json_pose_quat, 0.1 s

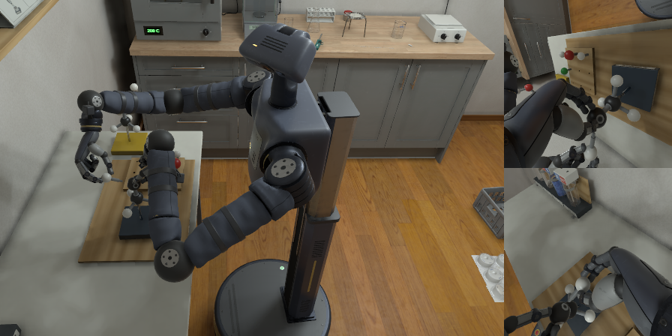R 573 -16 235, -55 43 -72, 82 46 -35, 22, tips 15 27 124, 24 64 125, 6 62 125, -10 42 56, -22 41 51. L 471 -8 218, 73 -2 -68, 45 77 45, 17, tips 15 -31 124, 24 -63 125, 6 -63 125, -10 -40 66, -21 -39 60. Base. Camera 284 908 1038, -13 -75 -65, -99 14 4
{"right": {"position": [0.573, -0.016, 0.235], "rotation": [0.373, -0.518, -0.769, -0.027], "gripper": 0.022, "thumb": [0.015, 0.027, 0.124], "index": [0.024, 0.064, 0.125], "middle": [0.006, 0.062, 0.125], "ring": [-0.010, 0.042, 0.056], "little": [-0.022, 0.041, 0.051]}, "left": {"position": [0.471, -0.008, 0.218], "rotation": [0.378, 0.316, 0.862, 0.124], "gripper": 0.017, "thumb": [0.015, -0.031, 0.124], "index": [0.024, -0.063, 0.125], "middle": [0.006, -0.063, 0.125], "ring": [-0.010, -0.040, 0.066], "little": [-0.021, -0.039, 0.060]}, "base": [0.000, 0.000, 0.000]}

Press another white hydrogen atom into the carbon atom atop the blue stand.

{"right": {"position": [0.566, -0.017, 0.233], "rotation": [0.372, -0.520, -0.769, -0.028], "gripper": 0.007, "thumb": [0.016, 0.036, 0.122], "index": [0.023, 0.058, 0.124], "middle": [0.006, 0.058, 0.123], "ring": [-0.011, 0.042, 0.056], "little": [-0.021, 0.040, 0.052]}, "left": {"position": [0.472, -0.009, 0.218], "thumb": [0.015, -0.031, 0.125], "index": [0.024, -0.062, 0.125], "little": [-0.021, -0.039, 0.059]}, "base": [0.000, 0.000, 0.001]}
